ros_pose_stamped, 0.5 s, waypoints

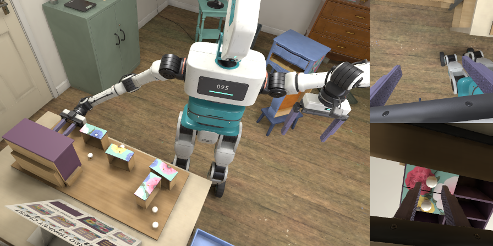R 303 -766 78, 98 -21 -3, 21 98 -7, 42. L 340 300 467, 0 0 -100, 0 -100 0, 128. Base. Camera 944 -82 1106, -65 -4 -75, -16 98 8
right_pose: {position: {x: 0.3027, y: -0.7657, z: 0.0777}, orientation: {x: 0.052, y: 0.714, z: -0.098, w: 0.691}}
right_gripper: {position: 0.0422}
left_pose: {position: {x: 0.3405, y: 0.2996, z: 0.4668}, orientation: {x: 1.000, y: 0.000, z: 0.000, w: 0.000}}
left_gripper: {position: 0.1280}
base: {forward: 0.0000, left: 0.0000, turn_left: 0.000}

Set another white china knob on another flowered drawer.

right_pose: {position: {x: 0.2578, y: -0.7403, z: 0.1344}, orientation: {x: -0.305, y: 0.818, z: -0.108, w: 0.475}}
left_pose: {position: {x: 0.3402, y: 0.2995, z: 0.4670}, orientation: {x: 1.000, y: 0.000, z: 0.000, w: 0.000}}
